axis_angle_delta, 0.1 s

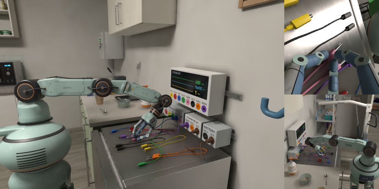R -260 -503 21, -8 70 -71, 81 46 36, 11, tips 0 -15 147, 13 7 147, -6 9 145. Base. Camera -1095 -196 483, 90 -36 -24, -38 -93 0

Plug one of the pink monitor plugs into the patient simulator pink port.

position: -0.1 0.1 -0.4; rotation: 0.38 0.93 0.00 0.5; gripper: 0.8; thumb: 0.0 0.4 -0.3; index: -0.5 -0.3 -0.3; middle: -0.2 -0.4 -0.1
base: 0.0 0.0 0.0
